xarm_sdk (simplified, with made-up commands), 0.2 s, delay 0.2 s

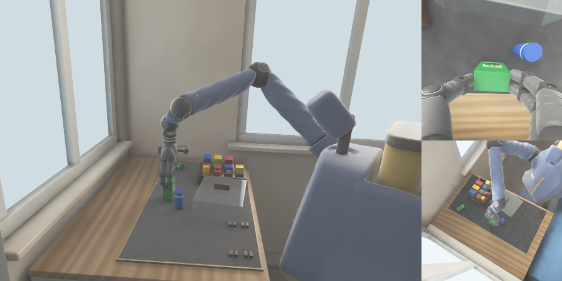R 707 186 106, 0 0 -100, -53 85 0, 65, tips 0 -44 177, 15 43 178, -15 43 178. Base. Camera -148 1041 672, 57 -77 -30, -79 -61 4
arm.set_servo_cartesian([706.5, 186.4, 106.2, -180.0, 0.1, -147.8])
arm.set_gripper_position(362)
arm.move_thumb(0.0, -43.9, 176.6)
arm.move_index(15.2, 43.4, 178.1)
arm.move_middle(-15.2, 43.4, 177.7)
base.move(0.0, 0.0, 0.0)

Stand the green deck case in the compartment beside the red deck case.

arm.set_servo_cartesian([703.8, 176.4, 154.9, -179.9, 0.1, -147.8])
arm.set_gripper_position(277)
arm.move_thumb(0.0, -27.1, 173.6)
arm.move_index(15.2, 29.4, 176.1)
arm.move_middle(-15.2, 29.5, 175.8)
